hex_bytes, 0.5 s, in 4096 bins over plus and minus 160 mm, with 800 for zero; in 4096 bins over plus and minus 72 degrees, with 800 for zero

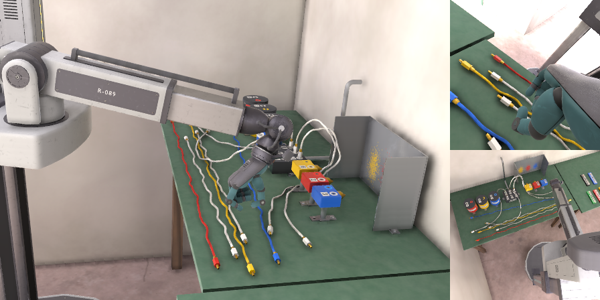R 93 645 1166, 15 98 -15, -94 10 -32, 8, tips 17 29 104, 18 67 105, 6 36 87, -8 31 78, -18 32 70. Base. Camera 1518, 2 38 93, 100 -5 0

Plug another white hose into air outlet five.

7C581C9477E17F2808EA2800800800800800800800800800800800800800800800800800800
